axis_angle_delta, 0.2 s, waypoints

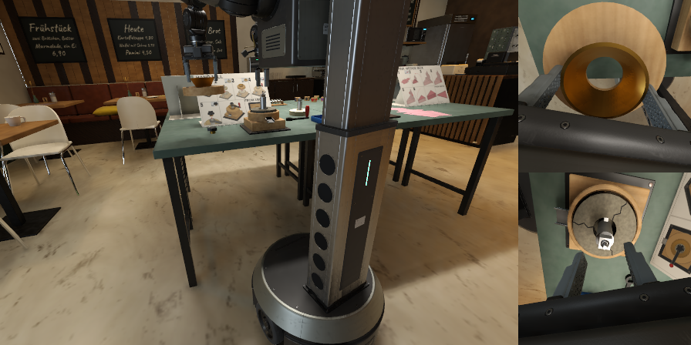R 467 -35 995, 0 -1 -100, 99 16 0, 50. L 467 255 1032, 0 0 -100, -47 -88 0, 102. Base. Camera -562 578 1049, 80 -45 -40, -50 -86 -4

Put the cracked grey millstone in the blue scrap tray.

right position: 0.0 -0.1 0.0; rotation: 0.95 0.28 -0.14 0.1
left position: 0.0 -0.1 0.2; rotation: 0.63 -0.78 0.00 0.1; gripper: 9.3
base: 0.0 0.0 0.0
